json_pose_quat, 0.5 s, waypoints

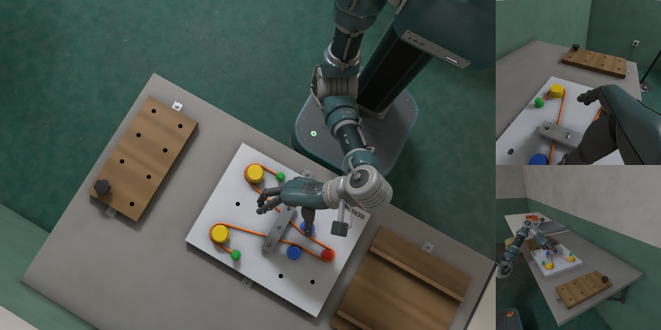R 515 -70 96, 52 -2 -85, 2 -100 3, 96, tips 15 -12 123, 24 103 125, 6 107 125, -10 40 66, -22 39 60. Base. Camera 622 -97 1184, -16 -9 -98, -50 87 0
{"arm": {"position": [0.515, -0.070, 0.096], "rotation": [0.012, 0.963, 0.013, 0.270], "gripper": 0.096, "thumb": [0.015, -0.012, 0.123], "index": [0.024, 0.103, 0.125], "middle": [0.006, 0.107, 0.125], "ring": [-0.010, 0.040, 0.066], "little": [-0.022, 0.039, 0.060]}, "base": [0.000, 0.000, 0.000]}

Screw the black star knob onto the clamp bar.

{"arm": {"position": [0.531, -0.113, 0.098], "rotation": [-0.006, 0.963, 0.118, 0.243], "gripper": 0.065, "thumb": [0.015, 0.010, 0.124], "index": [0.023, 0.088, 0.125], "middle": [0.006, 0.087, 0.125], "little": [-0.021, 0.039, 0.059]}}
